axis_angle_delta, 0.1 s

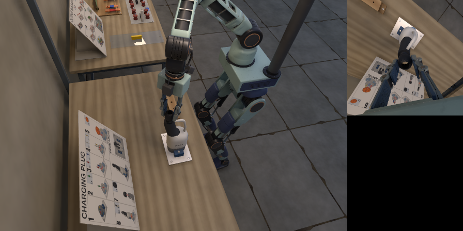R 493 336 279, 7 8 -99, -74 68 0, 37. Base. Camera 646 880 999, -18 -58 -79, -97 24 4

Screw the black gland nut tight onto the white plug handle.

position: 0.0 -0.1 -0.3; gripper: 0.0
base: 0.0 0.0 0.0
